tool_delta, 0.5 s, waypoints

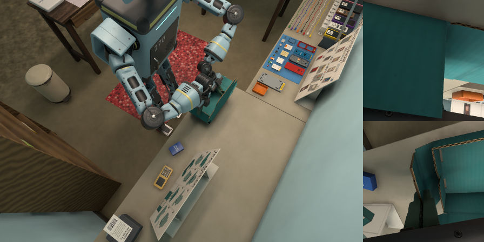R 73 1014 497, -6 95 -31, 57 29 77, 2. L 226 1096 666, 57 72 -40, 60 -2 80, 3. Base. Camera 1120, -2 92 40, 100 3 0

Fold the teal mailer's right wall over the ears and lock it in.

R498523489508499499498 L507500505500499501497 B499500500
